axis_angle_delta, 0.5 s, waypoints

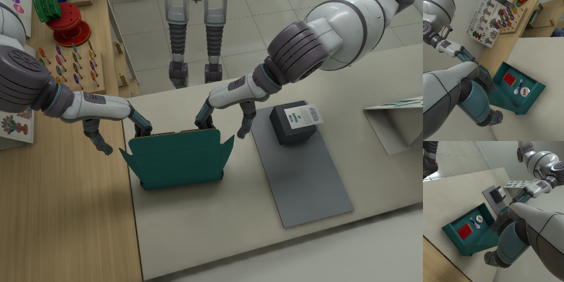R 742 -126 1061, 36 11 -93, -43 90 -5, 54, tips 21 21 153, 30 95 154, 6 96 154. L 696 125 1063, 38 2 -92, 7 100 5, 54, tips 21 -21 153, 30 -95 155, 6 -96 154. Base. Camera 977 75 1633, -40 2 -92, -4 100 4

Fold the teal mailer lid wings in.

right position: 1.0 0.2 -5.6; rotation: 0.28 0.14 -0.95 1.4; gripper: 5.2; thumb: 0.0 0.2 0.0; index: 0.0 -0.2 0.0; middle: 0.0 -0.3 0.0
left position: 1.1 0.0 -5.7; rotation: -0.13 -0.12 0.98 0.9; gripper: 5.2; thumb: 0.0 -0.1 0.0; index: 0.0 0.2 0.0; middle: 0.0 0.1 0.0
base: 0.0 0.0 0.0
